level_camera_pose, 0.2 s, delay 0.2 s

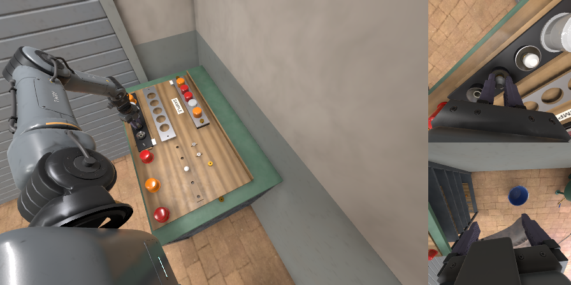R 358 563 -228, 0 100 0, 57 0 -82, 94. L -449 769 549, 0 100 0, 41 0 91, 23. Base. Head 55 61. Camera 829, 0 87 48, 100 0 0
R589641193500600500557500418094 L388692387500600500541500591023 B500500500 E500500

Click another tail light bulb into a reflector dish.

L388695387500600500541500591000
